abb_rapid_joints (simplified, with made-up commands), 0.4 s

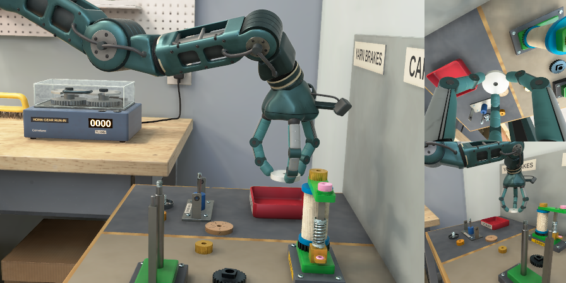R joints 42 56 47 32 -79 126, 572 -361 124, 0 0 -100, -97 -22 0, 46, tips 0 -30 152, 27 16 152, -27 16 152. Torso joints 706. Camera 105 -1197 365, 36 91 -20, 93 -36 3
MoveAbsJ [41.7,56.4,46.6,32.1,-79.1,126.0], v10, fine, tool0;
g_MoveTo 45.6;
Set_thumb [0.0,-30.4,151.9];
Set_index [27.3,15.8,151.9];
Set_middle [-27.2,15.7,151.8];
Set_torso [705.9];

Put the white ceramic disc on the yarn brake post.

MoveAbsJ [40.6,48.3,63.8,32.7,-88.2,128.4], v200, fine, tool0;
g_MoveTo 30.7;
Set_thumb [0.0,-14.3,145.6];
Set_index [6.6,4.5,142.6];
Set_middle [-7.7,4.0,143.2];
